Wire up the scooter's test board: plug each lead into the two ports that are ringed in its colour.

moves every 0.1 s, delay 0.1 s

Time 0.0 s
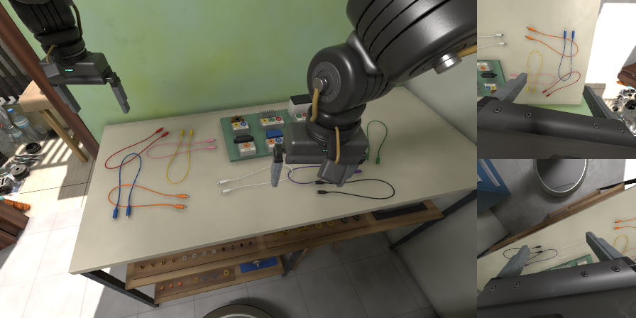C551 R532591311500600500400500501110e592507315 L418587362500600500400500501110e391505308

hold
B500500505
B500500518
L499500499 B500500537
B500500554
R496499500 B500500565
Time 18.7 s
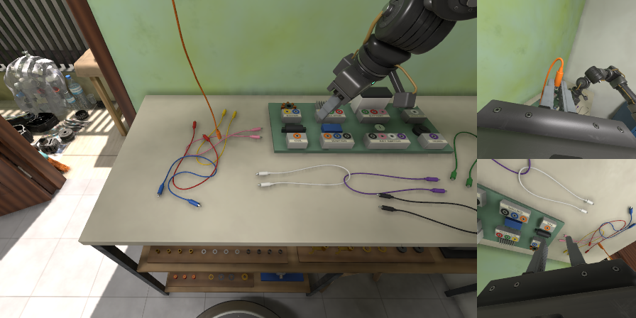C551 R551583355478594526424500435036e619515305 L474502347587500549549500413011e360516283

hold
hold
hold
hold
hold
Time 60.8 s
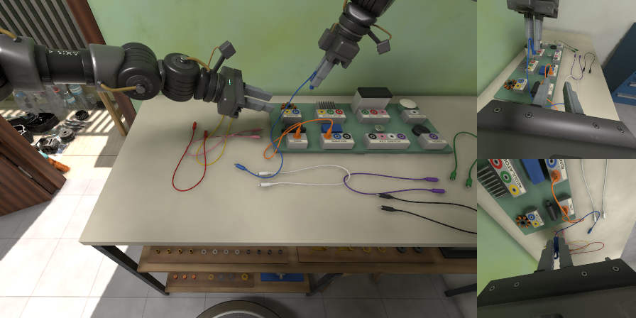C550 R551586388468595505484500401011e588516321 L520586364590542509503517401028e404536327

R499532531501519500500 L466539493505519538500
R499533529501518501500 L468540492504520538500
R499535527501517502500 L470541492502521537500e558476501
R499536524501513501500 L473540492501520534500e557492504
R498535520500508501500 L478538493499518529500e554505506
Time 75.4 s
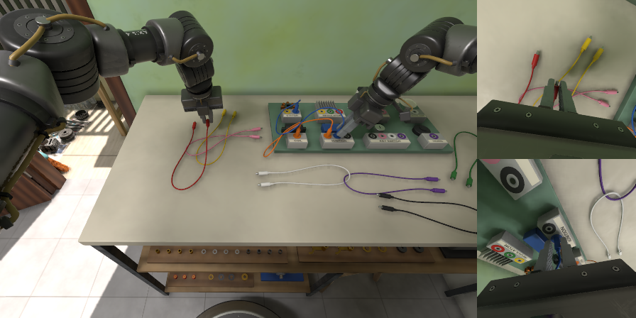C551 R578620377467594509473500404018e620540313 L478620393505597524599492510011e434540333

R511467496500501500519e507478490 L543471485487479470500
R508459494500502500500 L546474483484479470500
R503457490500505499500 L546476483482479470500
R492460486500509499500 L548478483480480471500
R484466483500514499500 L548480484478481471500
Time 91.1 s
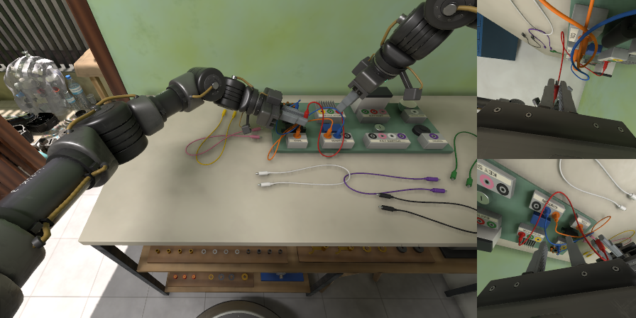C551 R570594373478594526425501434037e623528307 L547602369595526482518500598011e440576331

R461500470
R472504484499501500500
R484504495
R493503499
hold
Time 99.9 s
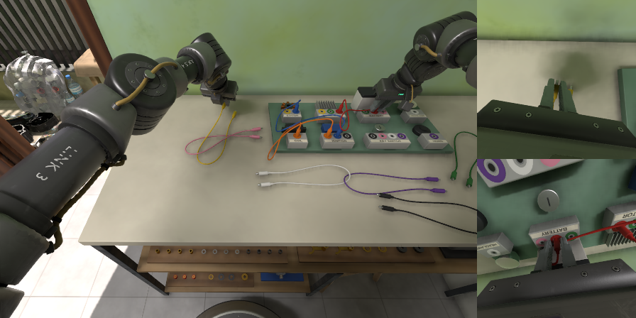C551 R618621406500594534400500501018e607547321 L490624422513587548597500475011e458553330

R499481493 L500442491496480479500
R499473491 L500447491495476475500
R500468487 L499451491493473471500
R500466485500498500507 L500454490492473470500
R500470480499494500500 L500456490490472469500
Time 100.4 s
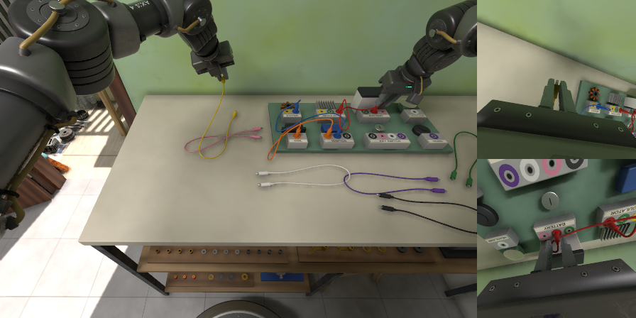C551 R618612402501594534400500501018e613541318 L490597419525584549595468506011e441535331

R500476476499490500500 L500458490489472469500
R499481472498487500500 L500458490487472468500
R500484471498485500500 L500459490485474468500
R500485470498485500500 L501458490484474468500
R500486469499485500500 L500458489482475468500
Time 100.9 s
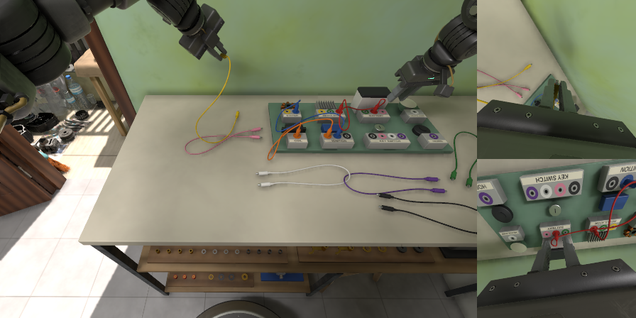C551 R618601392496595532401500486025e624533308 L490577414543576549556435551011e424533331

R499487468499485500500e523490475 L501457489481476469500
R500487469499485500500e520488475 L500457489480477469500
R500488468499485500500e518486475 L501455490478478470500
R500489468499485500500e518489474 L500454490478479470500
R499489468500485501500 L501452490477481471500
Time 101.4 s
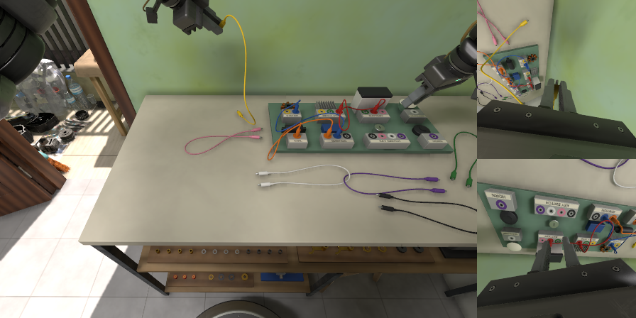C551 R618595377489595529407501462025e634529296 L490557409560565547497443582011e416532329

R500490468500485501500 L500450490477483473500
R500490469500485501500e515494475 L500446491477485475500
R500490469500485501500e513492475 L501442491479487477500e504471492
R500489469500485501500e513494475 L501438491484490482500e510459488
R500490468501485501500e513499476 L500434492489493488500e520447483
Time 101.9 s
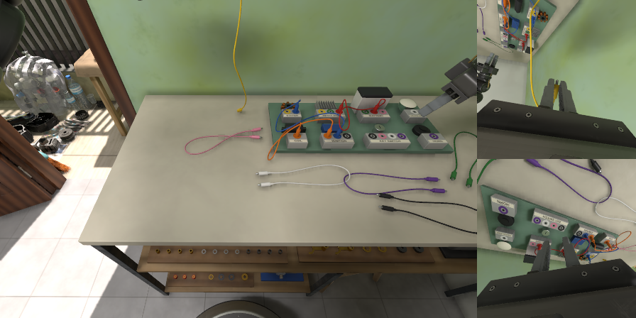C551 R618590363481595526419500441025e642525284 L490533405573554543457486589011e416525327

R500491471501485501500 L501436494e535439477
R501493474501487501500 L502442496498498498500e547441474
R501496481500491501500 L501455499e545456478
R500497488500495500500 L499469500e532475486
R499499495 L498485501e516489493
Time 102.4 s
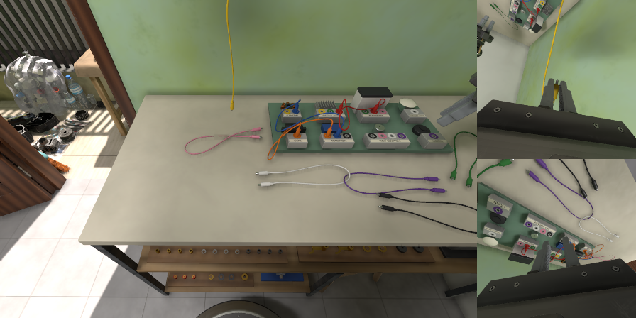C550 R618586350474594523433500425025e647526274 L490505402576550542451500587011e431501318

R498499499
hold
hold
hold
hold
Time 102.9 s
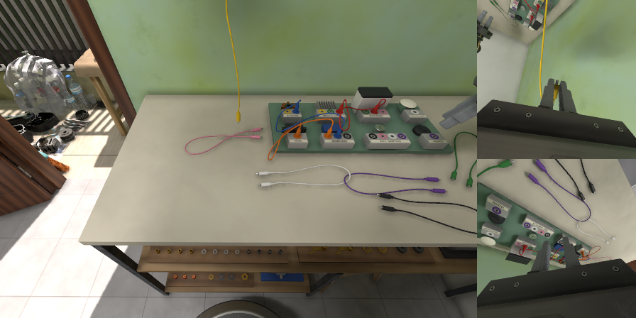C551 R618586348475594522435500424025e648526273 L490502402575550543451500587011e436498315

hold
hold
hold
hold
hold
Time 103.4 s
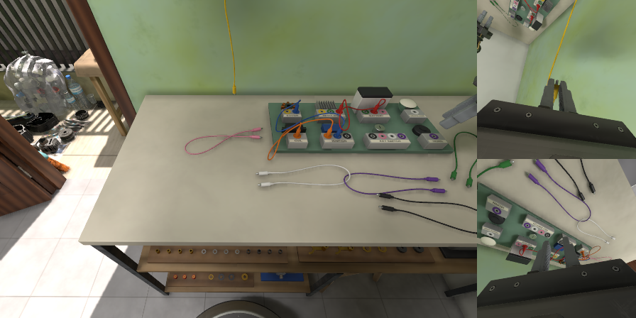C551 R618586349474594522435500424025e648526273 L490502402575550542451500587011e436498315

L500500496500501500500
L501500492500503500500
L503500484500507501500
L505500477500511501500
L507500471499515501500
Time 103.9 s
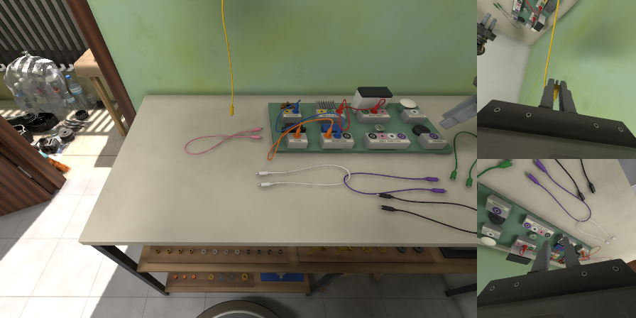C551 R618586349474594522435500424025e648526273 L490502400577550540454500589011e434498315

R500499499500500500512 L507501469499518501500
R497495500 L506503468499521501500
R494491501 L506505467500522501500
R485486502500501500500e494488503 L506507468500522500500
R476483503e491482504 L506509468500522499500
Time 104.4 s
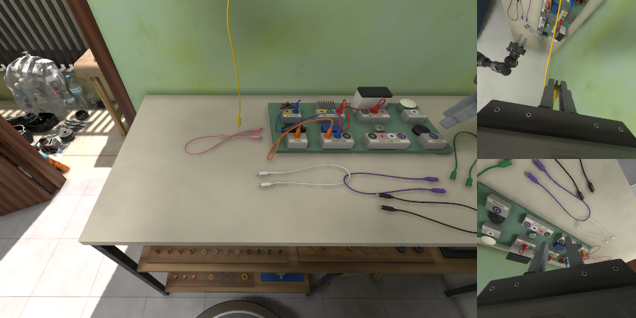C551 R617584349474594522435500424037e647525274 L493503386584552516481500598011e430496314

R467482503500502500500e488478506 L506512468499521499500
R463482504500503500500e487480509 L506514468499519498500
R462484504500503500500e487483511 L507518468500516498500
R462485505500503500500 L507523469500512498500
R461486506500503500500 L507535474500507499500e462534515
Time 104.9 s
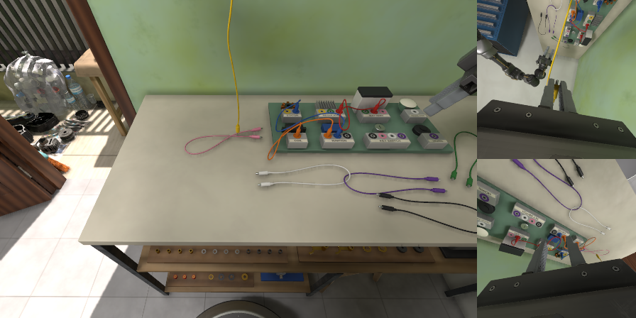C551 R603577350476594523432500427037e642516277 L496508371586550489512500599011e424499316

R461487506500503500500 L509546481e460549519
R461487506500503501500 L515559492e469556521
R461488506500503501500 L523566500
R461489506500503501500 L534568504
R462490506500503500500 L542565506
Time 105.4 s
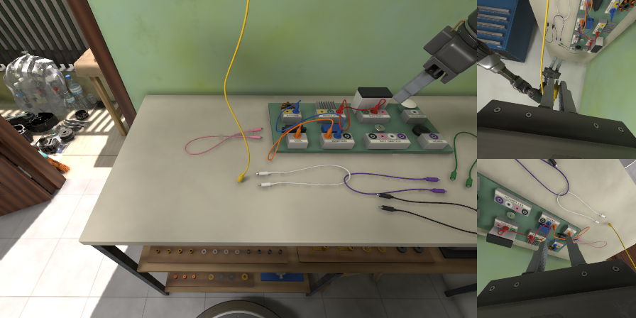C551 R585571353476594525428500430037e635510284 L503531364585550484519500598011e410520324

R461490507500503500500 L548560507
R461490507500503500500 L552558508
R460492508500503500500e473486517 L556553508
R461493508500503500500 L559550509
R464495509500503500500 L557543508
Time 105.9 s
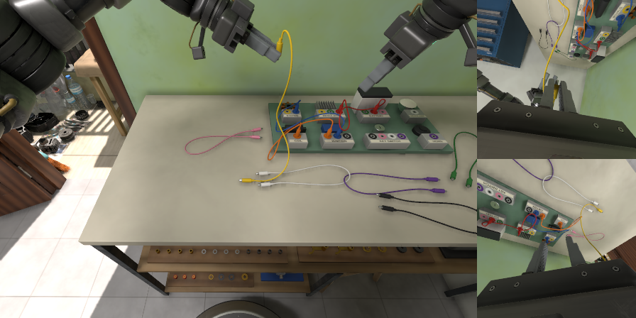C551 R567566357478594525425500434037e624505293 L524559367585549483519500598011e423539332

R469498509500503501500 L551535507
R478500509 L538524506
R486502506 L526515505
R494501503 L513507503
hold
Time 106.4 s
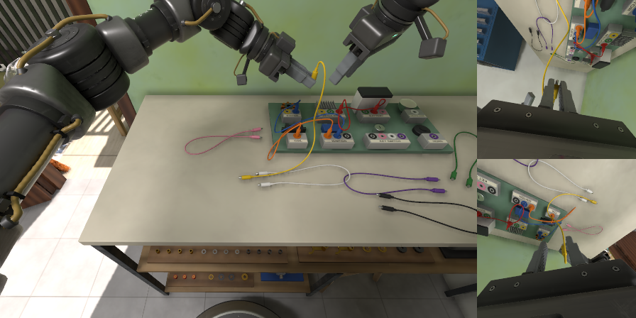C551 R554565361478594526422500437037e613502300 L545574369585549483519500598011e443545333

R499499500
hold
hold
hold
hold
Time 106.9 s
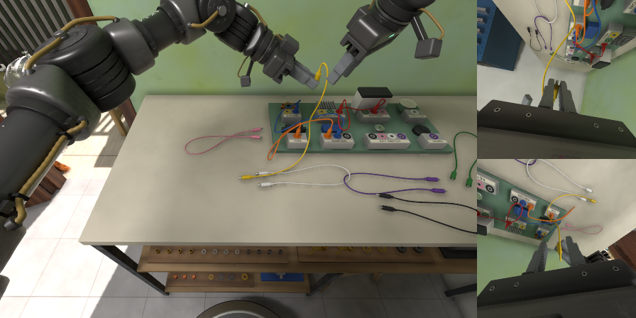C551 R553566361478594526422500437037e613502300 L547574370585549484518500598011e444546333

hold
hold
hold
R500501506500492499492
R499502512499483499500
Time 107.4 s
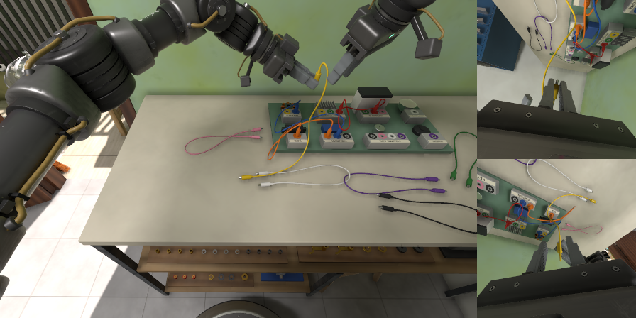C551 R553566361478594526422500437037e613502300 L547574370585549484518500598011e444545333

R497504516499469499500e486500510
R494505516499460499500
R490506514500457500500
R486507511501461501500
R485507508501475502500
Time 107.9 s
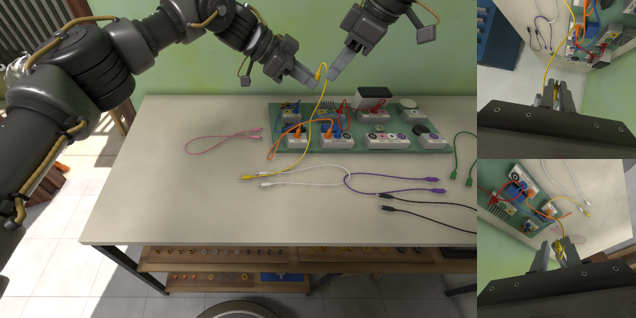C551 R552567367471595514454500411029e606502305 L547574370585549484518500598011e444545333

R487507505501489501496
R492505502
R496502500
L500499499
R500499500500500500475
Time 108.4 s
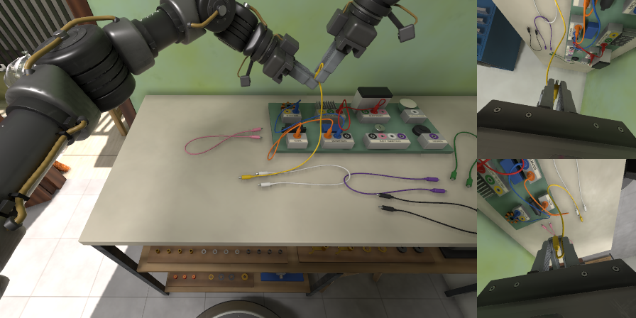C551 R547570370467594506482500402025e601504309 L547574370585550484518500598011e444545333

hold
hold
hold
hold
hold
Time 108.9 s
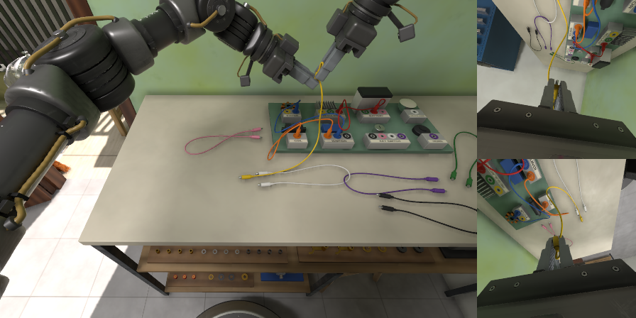C551 R547570370467594506482500402012e601504309 L547574370585549484519500598011e444545333

hold
hold
hold
L500500499499500501500
hold
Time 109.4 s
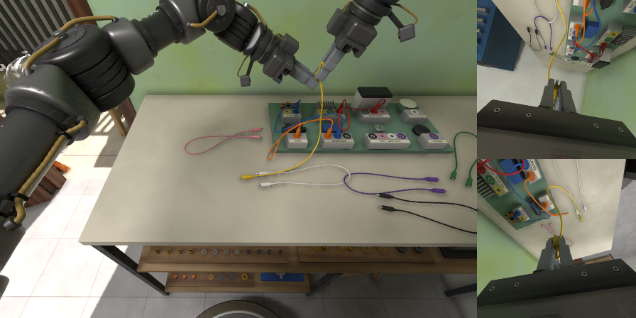C551 R547570370467594506482500402012e601504309 L547574370585549484519500598011e444545333

hold
hold
hold
hold
hold
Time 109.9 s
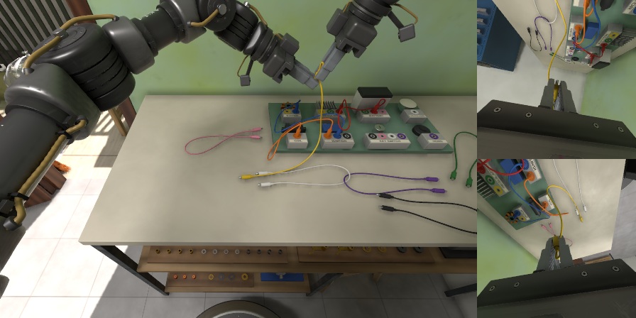C551 R547570370467594506482500402012e601504309 L547574370585550484518500598011e444545333

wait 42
R499500500500500500524
hold
hold
R500500500
hold
hold
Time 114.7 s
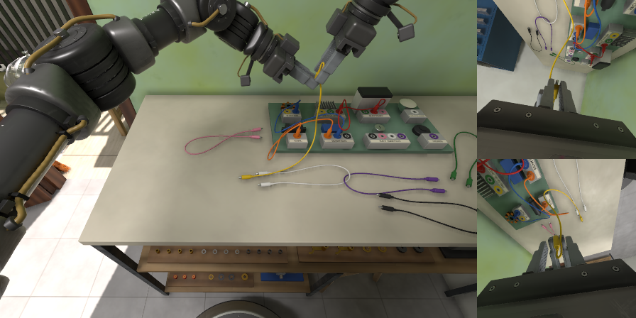C551 R547570370467594506482500402036e601504309 L547574370585550484519501598011e444545333

R501499499500501500500
R502497497500504500500
R504494494500508499500
R508489490500517499500 L500500500
R511485486500525499500
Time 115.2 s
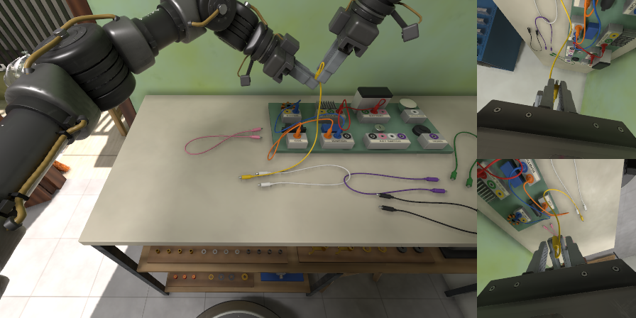C551 R548569369468594508475500403036e602503308 L547574370585550484519501598011e444545332

R513483484500532499500e520491481
R513483484500534500500e517490481
R511483485500532500500
R510485486501527501500
R508489489501519501500
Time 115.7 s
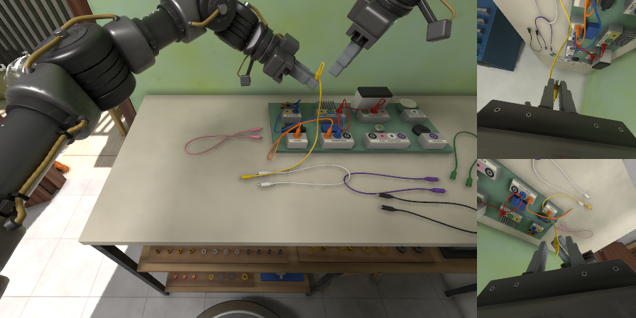C551 R553561362476594523432500426036e611500300 L547574370585550484519501598011e444545333

R506493493501511501500
R503496497500505500500
hold
hold
hold
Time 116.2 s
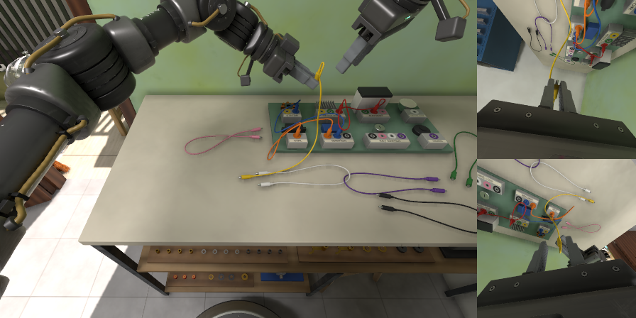C551 R555558359479594527423501437036e613498297 L547574370585550484519501598011e444545333

hold
hold
R499500499 L500498500
R497496497 L498492499
R493492492 L495484497
R482493481 L482477489
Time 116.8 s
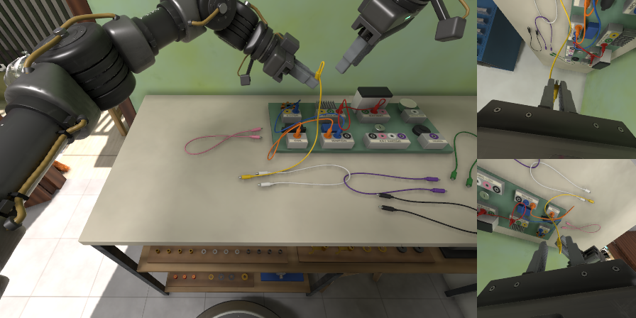C551 R555558359479594527423500437036e613498297 L547573370585550484519501598011e444544332

R471498470 L468476479
R462507463 L454486470e437509500
R458513463 L448500465e431519497
R460519469 L453514463
R465520479499500501500e481498511 L465521466
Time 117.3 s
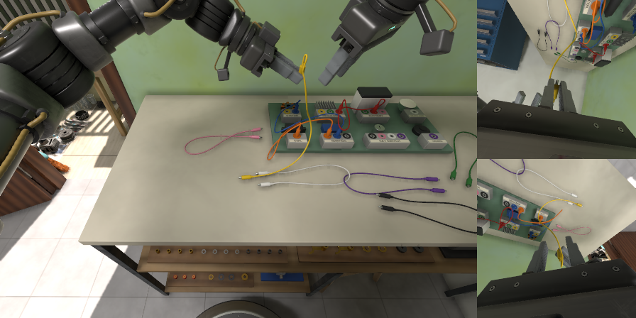C550 R542559347479594527423501437036e610496297 L532566360585550485518500598011e424546333

R475516490e483499511 L484521476
R484512498 L498517485500501500500
R493506501 L504509493
hold
R500500500
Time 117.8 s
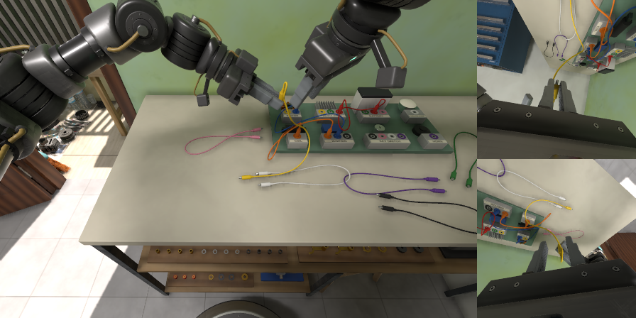C551 R531566342479594526422500437036e604496302 L524574350585550484519500598011e412555331

hold
hold
hold
R500500500
hold
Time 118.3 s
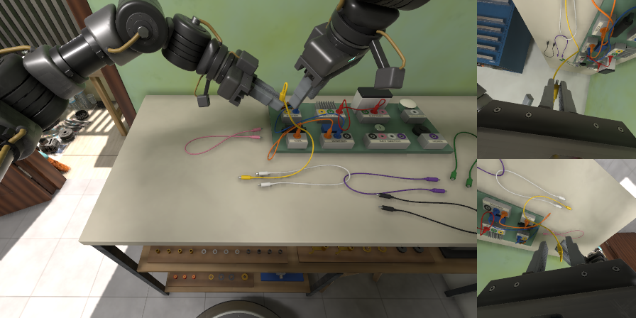C551 R531566342478594526422500437036e604496302 L524574350585550484519500598011e412555331

hold
L500500500
hold
hold
hold
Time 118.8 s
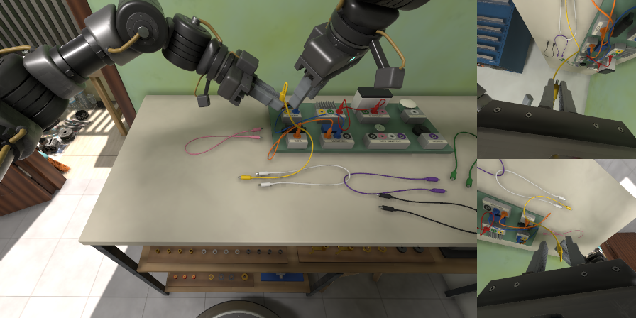C551 R530566342478594526422500437036e603496302 L524574350585550484519500598011e412555331

R500500505500492499493
R499501511499482498500
R497503516498469498500
R494504516498460498500
R490506514499457499500e490506510
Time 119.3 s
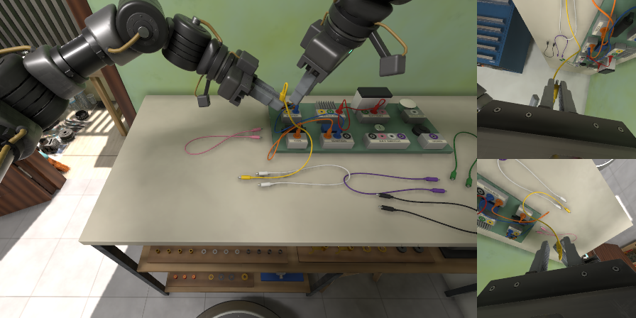C550 R530566345475595520437500423029e603498304 L524574350585550484519500598011e412555331

R486506511500462501500
R484507508501475501500
R486506505501489501495
R491505502
R497502500
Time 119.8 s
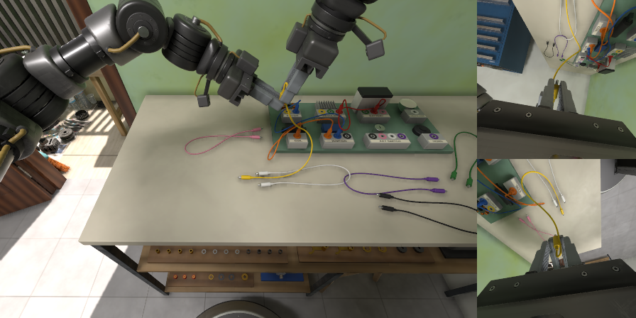C551 R524569350469595506482500402029e598500308 L524574350585550484519500598011e412555331

hold
R501499499500500500476
hold
hold
hold
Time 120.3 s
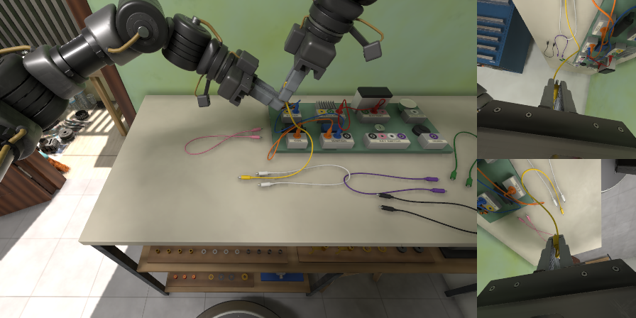C551 R524569350468595506482500402011e597501309 L524574350585550484519500598011e412555331

hold
hold
hold
hold
hold
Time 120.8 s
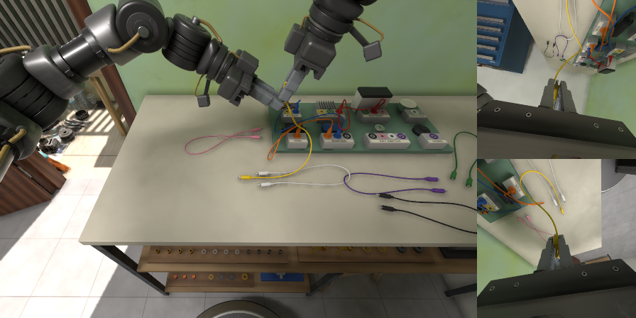C551 R524569350469595506481500402011e597501309 L524574350585550484519500598011e412555331

L500500500500500500513
hold
hold
R500500500
R503502502500501500500 L497498501500499500503
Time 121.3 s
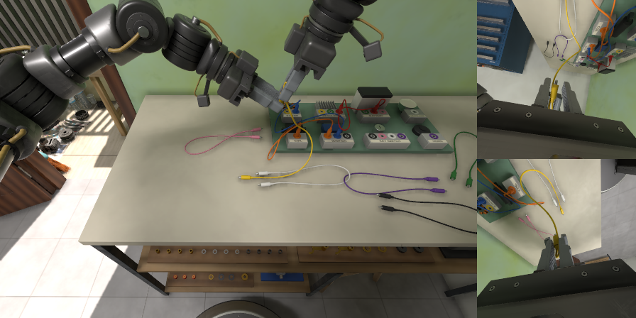C551 R524569350469595506482500402011e597501309 L524574350585550484519500598024e412555331

R508504506 L492495502
R514508516500507499500 L481489504
R518514527499517497500 L469481505
R518519537498528496500 L463487504500500506500
R516523542498534496500 L467505501502500518500
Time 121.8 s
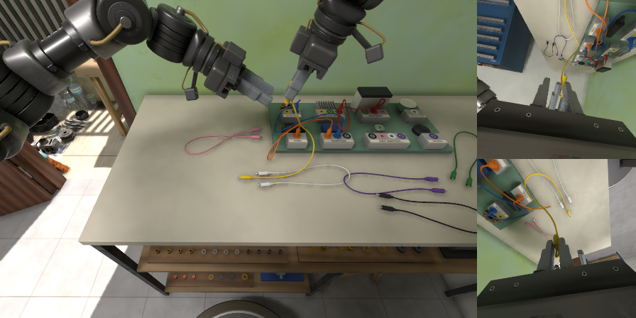C551 R529573357471595509469499405011e598503310 L516570352585550485518500598027e407553329

R514524545499536496500e482513515 L477526497503500528500
R515526546500536497500e479514516 L488538494504499533500
R515527546501537498500 L494544492504499533500e535463504
R513528546502536499500 L496546492504499531500e540465503
R511528546503536500500 L496547492505499529500e544469502
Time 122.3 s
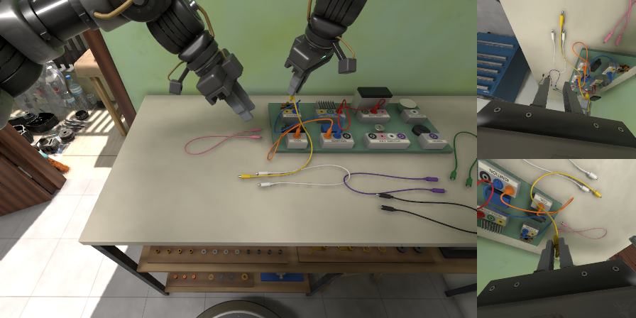C551 R536585377484597520422500437011e589509317 L507583350556582489516502599027e412538329

R511529546504535500500 L497547492505498528500e550472501
R511532546505535501500 L499548492505498527500e555475499
R510534544506533502500 L501547493504498526500e560482497
R509536542506528502500 L501546494504499523500e560488495
R507538537505520501500 L500542495503499520500e555500496
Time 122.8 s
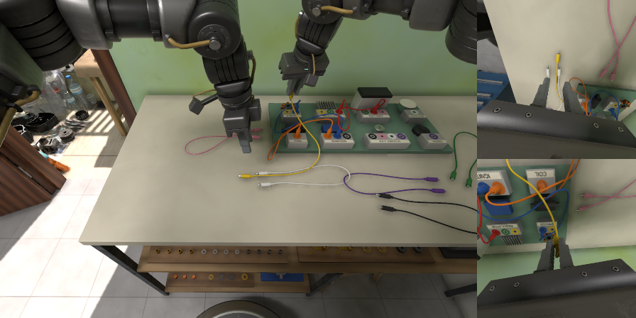C551 R541599398497595531401501487011e578522325 L507606347516599497513501599027e435526329

R505534528503511501500 L499534496503499514500e540505497
R502528517 L500525497e523511500
R501517508501502500500 L500515498501500503500
hold
hold
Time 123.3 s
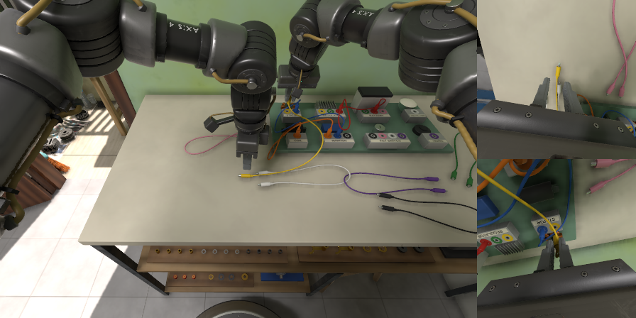C551 R543612408501594534400500501011e570535330 L507618345500600500512500599027e451527328

hold
L500500500
hold
hold
R500505499 L496506501500497500500
R501509498 L492514501500494500500
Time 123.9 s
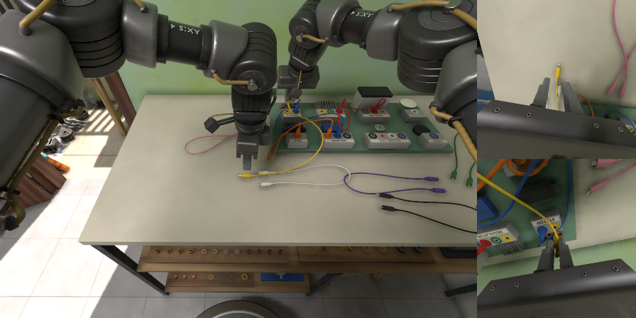C551 R543612408501594534400500502011e570535330 L507618345500600500512500599027e452528328

R501512498 L489526502500493500500
R500510500 L489533502500493500500
R499510500 L492534502
R499509500 L495530501
R500509498 L498522500
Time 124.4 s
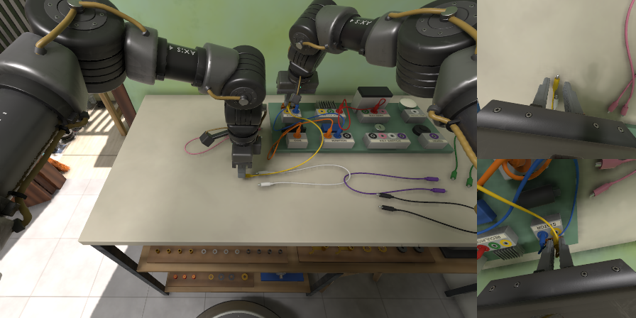C551 R544616407501594534400500502011e571538330 L503628346500600500504500600027e449536331

R500512498 L499514500500500500473
R500517497 L500507501
R501518498
R501516499 L500502501
R501514500
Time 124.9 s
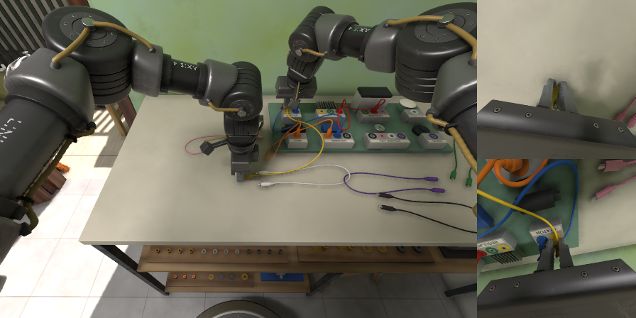C550 R543620407501593536400500502011e572540331 L502636347500600500503500600011e449541332

R501513502
R501512504
R501512505
hold
R501512505
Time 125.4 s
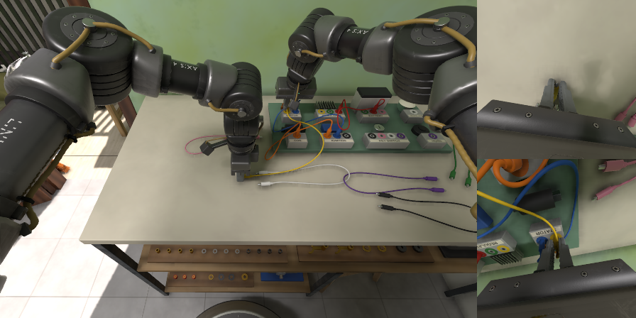C550 R543620408501594535400500502011e571541332 L502636347500600500503500600011e449541333

hold
R501508503
R501504500
R501503500
hold
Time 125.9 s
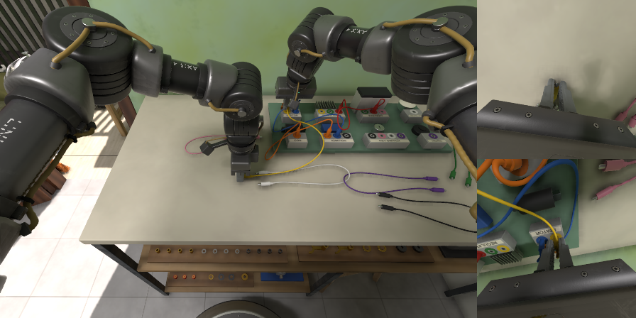C550 R543620408501594535400500502011e571540331 L502635346500600500503500600011e449540332

hold
hold
hold
R500502500499500500510 L500494502
R500501500499500500507 L500483502500500499500
L502465505499500496500
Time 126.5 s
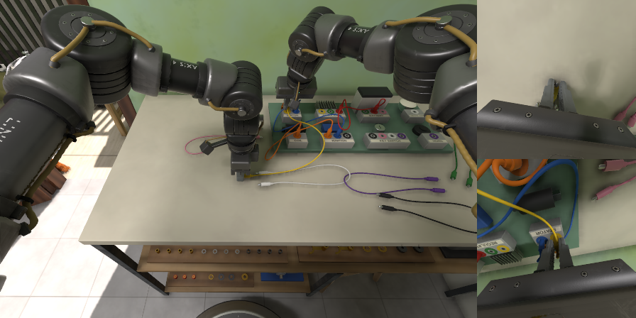C550 R543620407501594534400500502011e571540331 L502634346500600500503500600011e449540332

R501499500 L504452508498501490500e476471497
R500491497 L508451514496502478500
R500481493 L512458519495503466500
R499466487e514471493 L514468524493504457500
R498455479500498500519 L516473527494504452500
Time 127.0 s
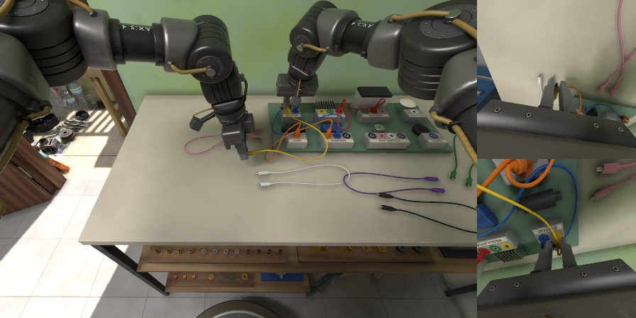C550 R543616406501594534400500502018e572538330 L506615352529595494506504600011e433533331

R496453465499492500500 L519477528494504451500
R493460452498484500500 L521480527495503450500
R491470444498478500500 L523483526496503450500
R490478442498474500500e539475481 L524487526496502450500
R487484442499472500500e535480482 L524490522497501454500
